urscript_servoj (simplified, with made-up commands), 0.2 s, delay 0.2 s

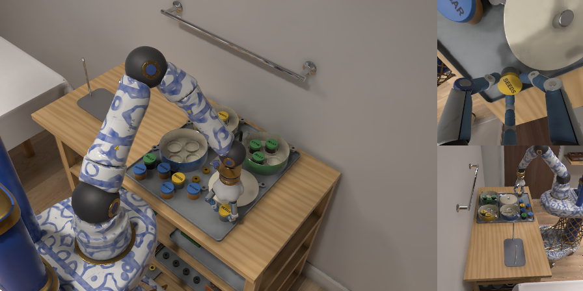R joints -15 37 -49 126 47 38 -9, 390 -159 45, 0 0 -100, 53 -85 0, 38, tips 0 -27 146, 23 13 146, -24 13 146. Torso joints 464. Base. Camera -269 -582 1121, 57 41 -71, 62 -78 5
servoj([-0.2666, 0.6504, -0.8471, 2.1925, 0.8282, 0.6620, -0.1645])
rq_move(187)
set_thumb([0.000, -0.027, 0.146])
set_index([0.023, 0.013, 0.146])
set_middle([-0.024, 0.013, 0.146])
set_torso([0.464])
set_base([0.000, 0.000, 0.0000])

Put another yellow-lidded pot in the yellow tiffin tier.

servoj([-0.3991, 0.6036, -0.9393, 2.1411, 0.7199, 0.7650, -0.0004])
rq_move(213)
set_thumb([0.000, -0.017, 0.142])
set_index([0.009, 0.005, 0.140])
set_middle([-0.009, 0.005, 0.140])
